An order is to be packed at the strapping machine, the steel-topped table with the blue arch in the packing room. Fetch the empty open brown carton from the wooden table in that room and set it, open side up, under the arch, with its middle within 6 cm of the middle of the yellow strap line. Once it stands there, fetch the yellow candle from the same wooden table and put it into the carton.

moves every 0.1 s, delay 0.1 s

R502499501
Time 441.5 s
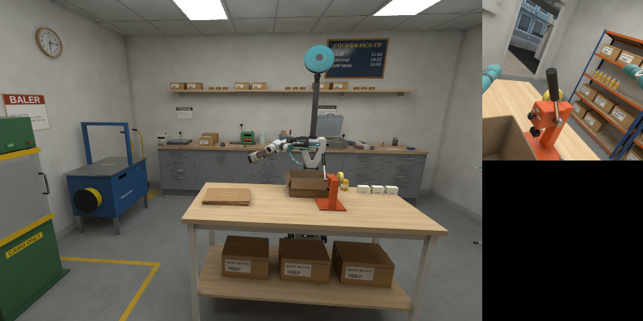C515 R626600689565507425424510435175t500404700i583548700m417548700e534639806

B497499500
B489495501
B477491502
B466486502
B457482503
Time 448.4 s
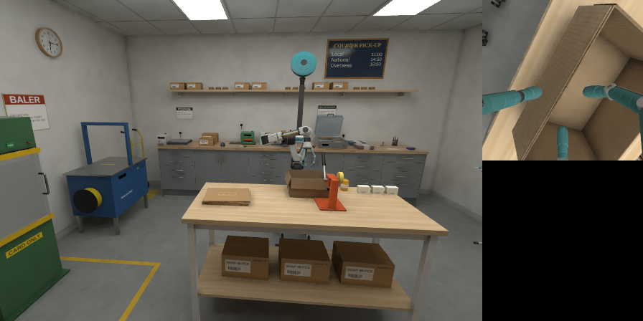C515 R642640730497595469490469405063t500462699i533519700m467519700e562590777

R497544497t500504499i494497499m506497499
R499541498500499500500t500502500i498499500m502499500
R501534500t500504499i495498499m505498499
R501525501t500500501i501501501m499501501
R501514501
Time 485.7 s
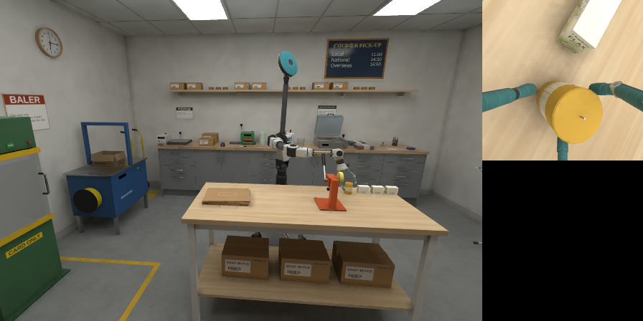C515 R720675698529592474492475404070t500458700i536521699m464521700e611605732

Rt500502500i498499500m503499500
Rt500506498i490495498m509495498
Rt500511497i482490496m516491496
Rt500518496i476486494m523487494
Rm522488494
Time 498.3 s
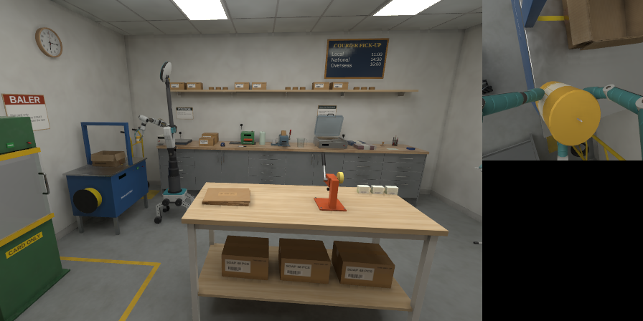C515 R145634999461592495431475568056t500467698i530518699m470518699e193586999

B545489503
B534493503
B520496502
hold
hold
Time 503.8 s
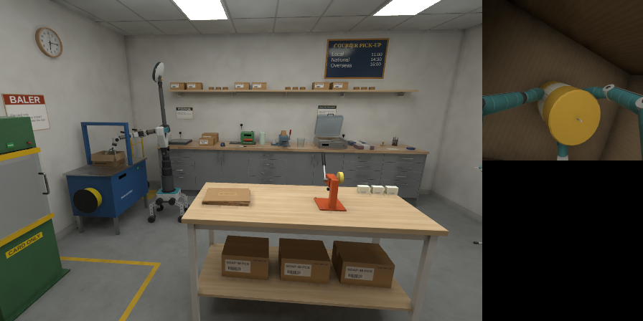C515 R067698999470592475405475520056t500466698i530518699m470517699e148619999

hold
hold
R502500500t499509498i483492496m520492495
Rt500503500i494497499m507497499
Rt500499500i500501500m499500500
Rt500498500i500501500m498500500
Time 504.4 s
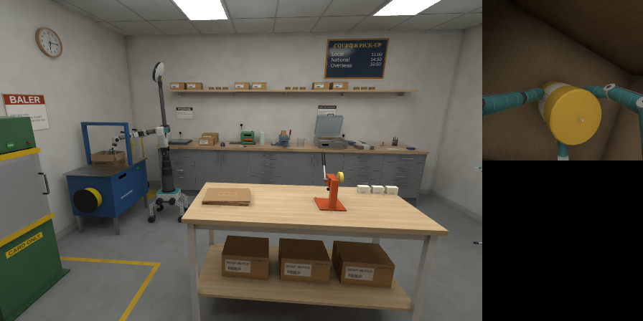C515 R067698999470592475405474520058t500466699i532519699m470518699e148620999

R501500499t500498500i500501500m498500500
Rt500497500i501500500m498501500
Rt500494500i504502500m495503500
Rt500493500i506503500m494503500
Rt500494501
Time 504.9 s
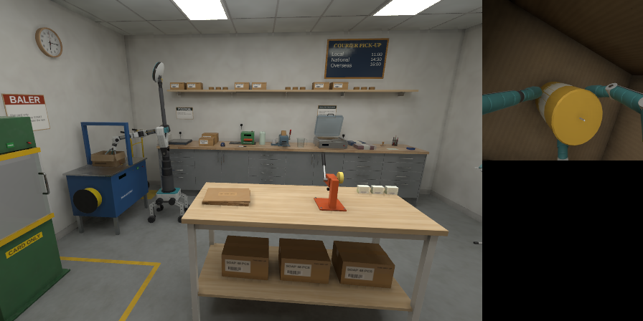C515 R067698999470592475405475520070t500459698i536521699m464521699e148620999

Ri502501500
R501497499
R501490500
R502480500t500499500m499501500
R502465501
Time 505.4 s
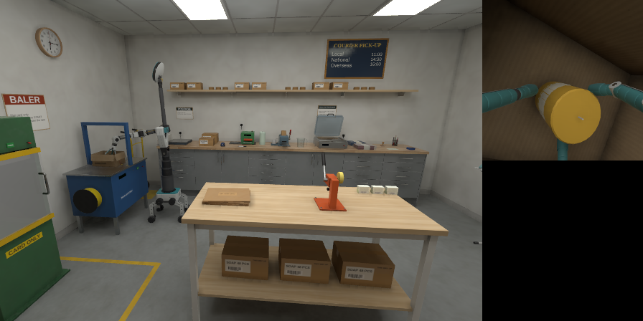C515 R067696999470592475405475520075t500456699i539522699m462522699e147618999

R502454501
R502446504
R502443506500500501500t500499500i501500500m499500500
R503442513498500503500
R505445521496500505500t500497500i503501500m497501500
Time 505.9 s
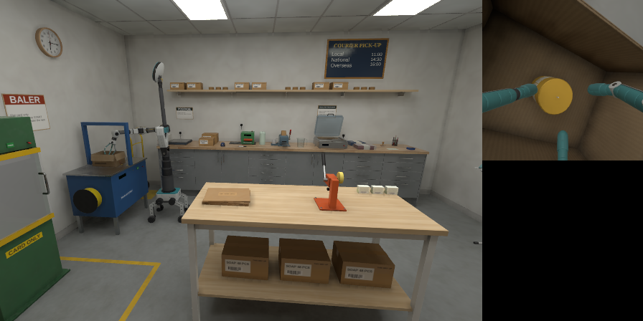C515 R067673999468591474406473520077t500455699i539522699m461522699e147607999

R509450530495500505500
R514456537496500504500i502502500m498502500
R519464543t500495500i504503500m495503500
R522471545499500501500t500497500i502502500m498502500
R523478544t500493500i506503500m494504500
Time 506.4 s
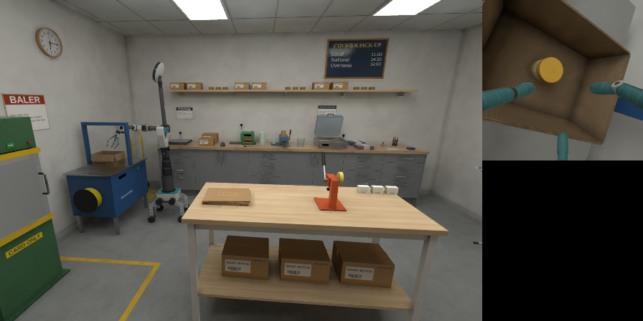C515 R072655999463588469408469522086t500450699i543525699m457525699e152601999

R521481540t500498500i502501500m498501500
R517484531t500495500i505503500m495503500
R513489522t500497500
R508494511
hold
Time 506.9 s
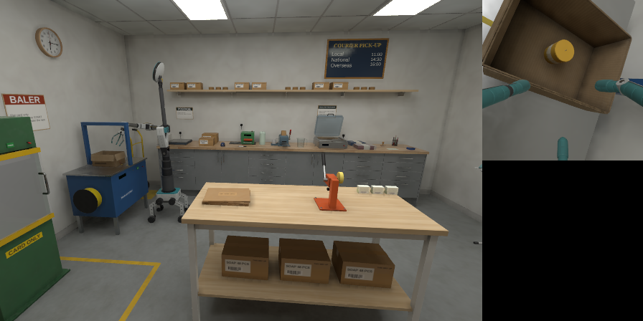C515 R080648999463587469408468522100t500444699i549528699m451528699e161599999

hold
hold
hold
hold
hold
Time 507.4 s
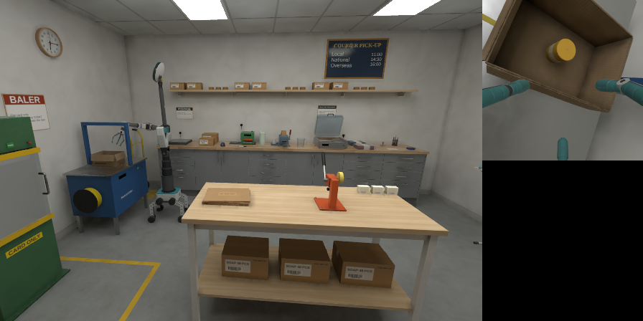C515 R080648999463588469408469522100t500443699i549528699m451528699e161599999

hold
hold
hold
hold
hold
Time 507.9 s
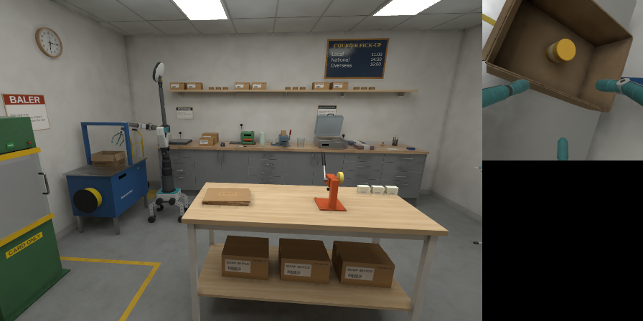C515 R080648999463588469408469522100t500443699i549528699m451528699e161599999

done
